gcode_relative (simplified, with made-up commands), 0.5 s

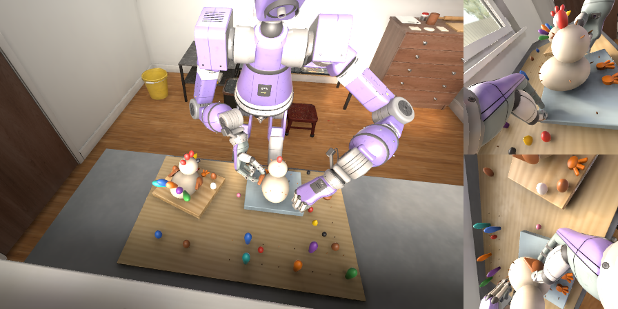R 378 9 78, 53 82 -21, 18 -35 -92, 16, tips 15 23 125, 15 64 126, 6 44 74, -10 40 66. L 457 153 47, 0 -10 -99, -50 86 -9, 0, tips 15 -36 124, 16 -58 126, 6 -44 74, -10 -40 66. Base. Camera 911 -11 728, -69 -10 -72, -14 99 0

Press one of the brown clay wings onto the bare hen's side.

T1 G91 G1 X0.8 Y1.0 Z-0.4 A0.0 B0.0 C0.0 S0.0
T1 M100 (thumb) 3.3 22.3 -9.4
T1 M100 (index) 4.4 -20.8 -11.2
T1 M100 (middle) 0.1 0.3 -5.5
T1 M100 (ring) 0.0 0.0 -5.4
T2 G91 G1 X0.0 Y0.0 Z0.0 A0.0 B0.0 C0.0 S1.4
T2 M100 (thumb) 0.5 0.9 -0.1
